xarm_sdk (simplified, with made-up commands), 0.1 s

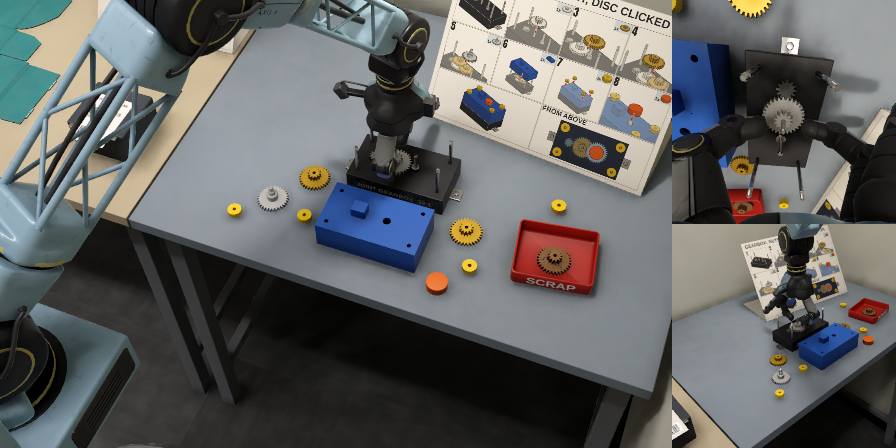R 716 -296 64, 0 0 -100, 100 5 0, 38, tips 0 -31 158, 30 124 158, 0 30 160, -30 123 157. Base. Camera -259 -683 1291, 52 28 -80, 39 -92 -6
arm.set_servo_cartesian([715.5, -296.0, 63.5, 180.0, 0.1, 92.9])
arm.set_gripper_position(210)
arm.move_thumb(0.0, -31.0, 158.0)
arm.move_index(30.3, 124.1, 157.6)
arm.move_middle(0.0, 29.9, 160.1)
arm.move_ring(-30.3, 123.5, 157.4)
base.move(0.0, 0.0, 0.0)

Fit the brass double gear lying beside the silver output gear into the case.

arm.set_servo_cartesian([714.7, -293.1, 97.3, 180.0, 0.1, 92.9])
arm.set_gripper_position(164)
arm.move_thumb(0.0, -29.0, 158.0)
arm.move_index(30.3, 125.1, 156.6)
arm.move_middle(0.0, 29.0, 160.1)
arm.move_ring(-30.3, 124.5, 156.4)
base.move(0.1, -0.1, 0.0)
